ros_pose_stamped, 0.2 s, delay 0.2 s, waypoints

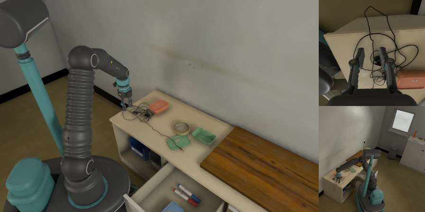R 209 508 442, 0 0 -100, 72 69 0, 35. Camera 399 -596 1282, 0 79 -61, 100 -4 -4
pose: {position: {x: 0.2091, y: 0.5085, z: 0.4418}, orientation: {x: 0.394, y: 0.919, z: 0.001, w: 0.001}}
gripper: {position: 0.0348}

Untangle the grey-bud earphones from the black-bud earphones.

pose: {position: {x: 0.2057, y: 0.5159, z: 0.4305}, orientation: {x: 0.386, y: 0.923, z: 0.002, w: 0.001}}
gripper: {position: 0.0067}
